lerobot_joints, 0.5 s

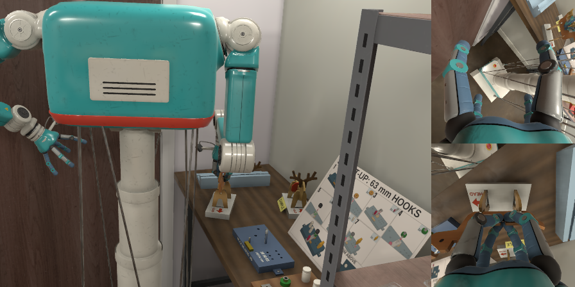R joints -22 0 -10 120 -4 -98 61, 220 -270 894, 1 -3 -100, 52 -85 3, 4, tips 0 -9 122, 11 0 122, 0 8 123, -8 0 122. L joints -9 65 -39 114 -91 30 -63, 253 267 944, 23 -68 -70, 25 -66 71, 126, tips 0 73 123, 73 0 123, 0 -73 123, -73 0 123. Torso joints 674. Base. Camera -1166 -149 1519, 94 -6 -34, -5 -100 4
{"right_j1.pos": -21.8, "right_j2.pos": 0.3, "right_j3.pos": -9.5, "right_j4.pos": 119.6, "right_j5.pos": -3.9, "right_j6.pos": -98.3, "right_j7.pos": 60.6, "right_grip.pos": 3, "right_thumb_x.pos": 0.0, "right_thumb_y.pos": -9.4, "right_thumb_z.pos": 121.8, "right_index_x.pos": 10.9, "right_index_y.pos": 0.0, "right_index_z.pos": 122.1, "right_middle_x.pos": 0.0, "right_middle_y.pos": 8.1, "right_middle_z.pos": 122.6, "right_ring_x.pos": -8.2, "right_ring_y.pos": 0.0, "right_ring_z.pos": 122.1, "left_j1.pos": -9.0, "left_j2.pos": 65.0, "left_j3.pos": -39.0, "left_j4.pos": 114.3, "left_j5.pos": -91.3, "left_j6.pos": 30.3, "left_j7.pos": -63.2, "left_grip.pos": 100, "left_thumb_x.pos": 0.0, "left_thumb_y.pos": 72.7, "left_thumb_z.pos": 123.1, "left_index_x.pos": 72.8, "left_index_y.pos": 0.0, "left_index_z.pos": 123.1, "left_middle_x.pos": 0.0, "left_middle_y.pos": -72.8, "left_middle_z.pos": 123.1, "left_ring_x.pos": -72.8, "left_ring_y.pos": 0.0, "left_ring_z.pos": 123.1, "t1.pos": 674.0, "forward.pos": 0.0, "left.pos": 0.0, "turn_left.pos": 0.0}

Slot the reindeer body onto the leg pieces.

{"right_j1.pos": -22.0, "right_j2.pos": 0.4, "right_j3.pos": -9.5, "right_j4.pos": 119.1, "right_j5.pos": -3.8, "right_j6.pos": -97.6, "right_j7.pos": 60.6, "right_grip.pos": 0, "right_thumb_x.pos": 1.0, "right_thumb_y.pos": 18.6, "right_thumb_z.pos": 99.5, "right_index_x.pos": -28.1, "right_index_y.pos": 1.0, "right_index_z.pos": 81.1, "right_middle_x.pos": 2.0, "right_middle_y.pos": -31.9, "right_middle_z.pos": 80.7, "right_ring_x.pos": 28.8, "right_ring_y.pos": 1.0, "right_ring_z.pos": 81.2, "left_j1.pos": -8.9, "left_j2.pos": 65.0, "left_j3.pos": -39.1, "left_j4.pos": 114.3, "left_j5.pos": -91.4, "left_j6.pos": 30.3, "left_j7.pos": -63.1, "left_grip.pos": 100, "left_thumb_x.pos": 0.0, "left_thumb_y.pos": 72.7, "left_thumb_z.pos": 123.1, "left_index_x.pos": 72.8, "left_index_y.pos": 0.0, "left_index_z.pos": 123.1, "left_middle_x.pos": 0.0, "left_middle_y.pos": -72.8, "left_middle_z.pos": 123.1, "left_ring_x.pos": -72.8, "left_ring_y.pos": 0.0, "left_ring_z.pos": 123.1, "t1.pos": 673.9, "forward.pos": 0.0, "left.pos": 0.0, "turn_left.pos": 0.0}
